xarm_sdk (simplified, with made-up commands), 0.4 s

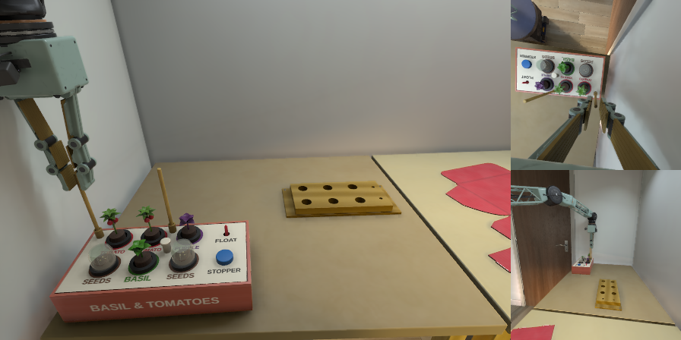R 954 -580 227, 1 0 -100, 100 0 1, 20. Base. Camera 606 -108 487, 1 -88 -48, -100 1 -4
arm.set_servo_cartesian([954.1, -580.4, 227.3, 179.6, 0.1, 90.0])
arm.set_gripper_position(97)
base.move(0.0, 0.0, 0.0)

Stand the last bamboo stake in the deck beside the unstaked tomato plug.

arm.set_servo_cartesian([927.3, -589.7, 300.6, 180.2, 0.0, 90.0])
arm.set_gripper_position(291)
